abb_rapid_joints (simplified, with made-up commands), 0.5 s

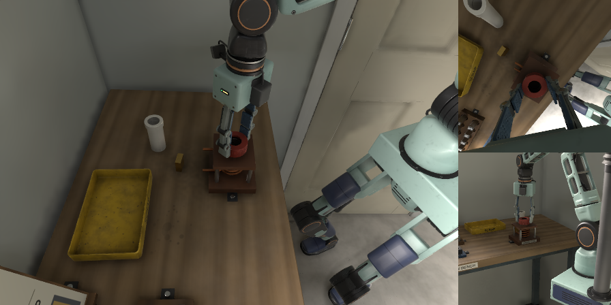R joints 8 22 -13 94 5 64 41, 505 -153 120, 1 -1 -100, -89 -45 0, 56. Torso joints 274. Camera 702 217 561, -29 -58 -76, -92 38 6
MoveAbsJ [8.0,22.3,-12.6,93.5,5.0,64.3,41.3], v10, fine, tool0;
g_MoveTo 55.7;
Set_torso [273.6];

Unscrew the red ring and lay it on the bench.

MoveAbsJ [16.1,22.1,-2.0,92.6,0.4,65.4,-15.0], v100, fine, tool0;
g_MoveTo 49.9;
